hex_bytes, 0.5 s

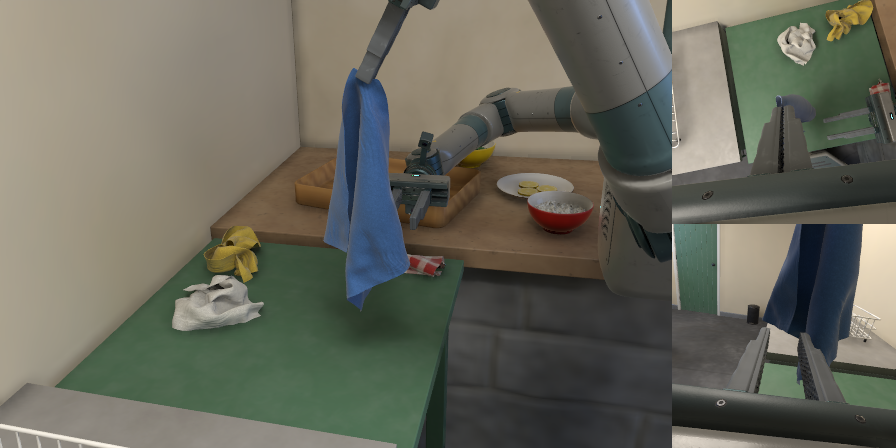R 94 468 1100, -28 3 -96, -96 0 28, 36. L 38 193 1009, -44 89 15, 35 1 94, 2. Base. Camera 694, -2 39 92, 100 4 0

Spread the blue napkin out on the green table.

7F8826A1A800800800B8C8017FE802800800800FFF800800800
